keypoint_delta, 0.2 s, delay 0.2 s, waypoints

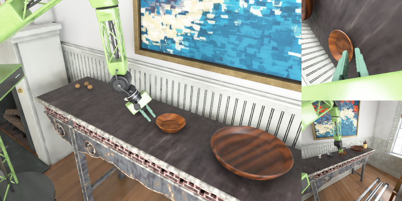R 6 622 939, 58 81 -4, -76 53 -37, 19. Base. Camera 688, 0 48 87, 100 1 0

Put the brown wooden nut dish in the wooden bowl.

R511511501499501500499501499 B500500500
